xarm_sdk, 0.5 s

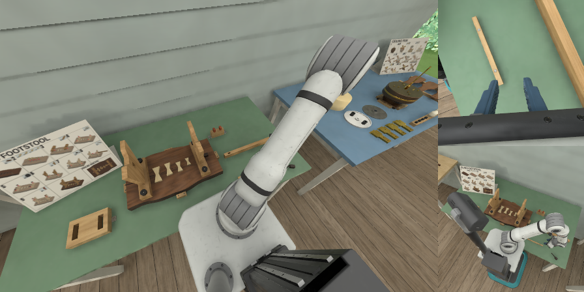R 246 -312 88, 16 39 -90, 93 -37 0, 38. Base. Camera -12 117 777, 52 -27 -81, -46 -89 0
arm.set_servo_cartesian([245.7, -312.4, 87.6, 179.7, -25.2, 68.6])
arm.set_gripper_position(292)
base.move(0.0, 0.0, 0.0)

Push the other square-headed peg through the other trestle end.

arm.set_servo_cartesian([173.3, -419.0, 67.6, 180.0, -24.6, 61.6])
